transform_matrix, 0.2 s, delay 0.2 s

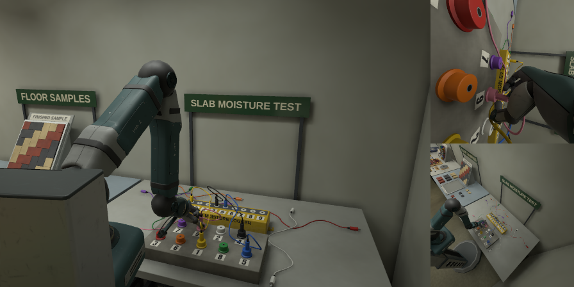R 476 -187 73, 30 -67 -68, 93 37 4, 17, tips 17 24 108, 17 70 107, 6 43 73. Base. Camera -420 -315 597, 96 9 -25, 9 -100 0
matrix: -0.222 0.928 0.299 0.476 0.640 0.370 -0.673 -0.187 -0.736 0.042 -0.676 0.073; gripper: 0.017; thumb: 0.017 0.024 0.108; index: 0.017 0.070 0.107; middle: 0.006 0.043 0.073
base: 0.000 0.000 0.000

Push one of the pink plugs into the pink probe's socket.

matrix: -0.257 0.909 0.327 0.475 0.633 0.414 -0.654 -0.163 -0.730 0.039 -0.682 0.093; gripper: 0.016; thumb: 0.017 0.025 0.107; index: 0.017 0.069 0.107; middle: 0.006 0.044 0.074
